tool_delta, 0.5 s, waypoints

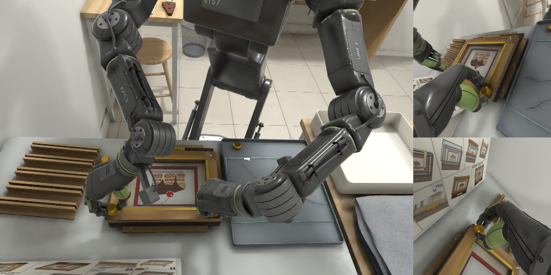R -159 584 296, 1 100 0, -97 1 -23, 16, tips 15 32 124, 24 63 125, 6 62 125, -10 43 56, -22 42 51. L 72 593 303, 0 100 0, 82 0 -57, 15, tips 16 -31 124, 24 -62 125, 7 -60 125, -10 -43 56, -22 -42 51. Base. Camera 1452, 7 75 66, 100 -9 0

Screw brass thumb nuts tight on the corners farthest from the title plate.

R503499493501501439485t502515495i498491497m500494497r500500500l500500500 L502501503500501500485t503484495i498512496m500504499r500501500l500500500 B500500500
